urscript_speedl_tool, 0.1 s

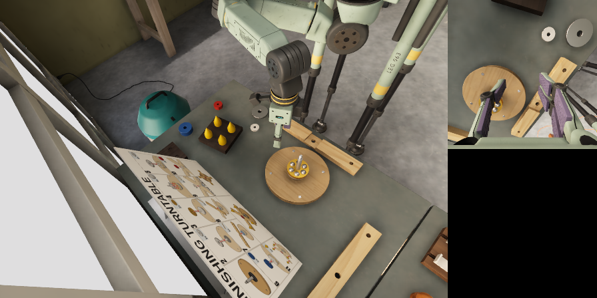R 83 577 408, -1 100 0, 33 1 94, 62. Base. Camera 661, -12 84 53, 99 14 0

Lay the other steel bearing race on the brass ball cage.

speedl(in_tool([0.084, 0.137, 0.022, -0.01, 0.02, -0.70]), a=5)
rq_move(103)
set_base([0.000, 0.000, 0.00])
